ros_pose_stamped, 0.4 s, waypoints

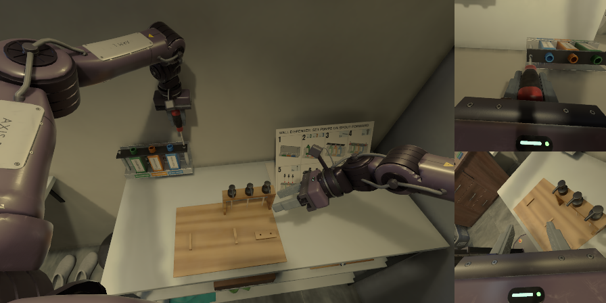R 447 -37 308, -16 73 -67, 91 -16 -38, 56. L 642 350 342, 8 3 -100, -35 93 0, 29. Base. Head 16 47. Camera 134 22 811, 65 19 -73, 28 -96 0
right_pose: {position: {x: 0.4472, y: -0.0365, z: 0.3079}, orientation: {x: -0.743, y: -0.531, z: -0.162, w: 0.374}}
right_gripper: {position: 0.0557}
left_pose: {position: {x: 0.6417, y: 0.3500, z: 0.3423}, orientation: {x: -0.180, y: 0.983, z: 0.010, w: 0.042}}
left_gripper: {position: 0.0287}
base: {forward: 0.0000, left: 0.0000, turn_left: 0.000}
head: {pan: 0.280, tilt: 0.820}

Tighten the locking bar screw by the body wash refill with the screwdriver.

right_pose: {position: {x: 0.4474, y: -0.0361, z: 0.3078}, orientation: {x: -0.743, y: -0.531, z: -0.161, w: 0.374}}
left_pose: {position: {x: 0.6407, y: 0.3505, z: 0.3413}, orientation: {x: 0.287, y: 0.957, z: 0.024, w: 0.031}}
left_gripper: {position: 0.0000}
base: {forward: -0.0001, left: 0.0000, turn_left: 0.000}
